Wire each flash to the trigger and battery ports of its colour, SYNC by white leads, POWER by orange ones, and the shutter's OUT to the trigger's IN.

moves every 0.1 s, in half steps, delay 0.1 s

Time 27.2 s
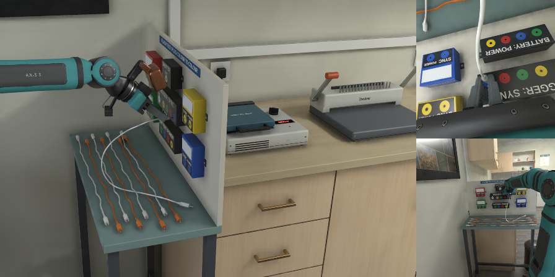C524 R478647620572564526466500594010

R523498508
R528498512
R522498510
hold
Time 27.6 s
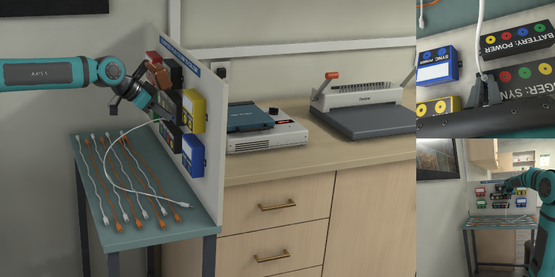C524 R481647622571565525466501594010

R502498501
R494498498
R492498497
hold
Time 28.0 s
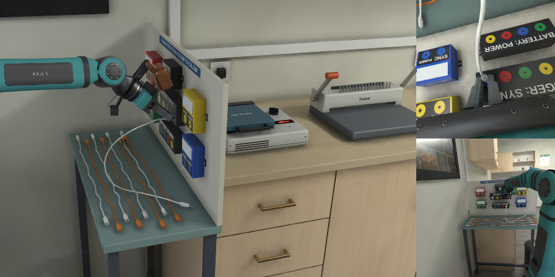C524 R481647622572564526466501594010

hold
R496498499502500501511
hold
R498496499
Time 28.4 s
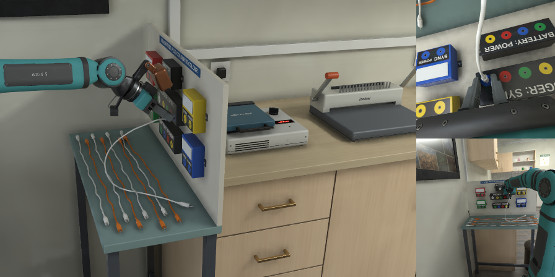C524 R481647622572564526466500594021

R494492498
R474472489
R452450474500502500512
R446452444500512500500
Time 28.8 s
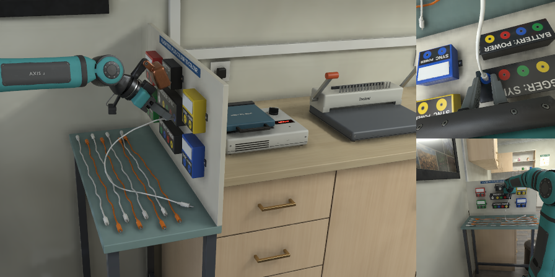C524 R477643620572564526466500594033

R457478419500522500500
R474522407500528500500
R489558407500526500500
R502582414498524500500
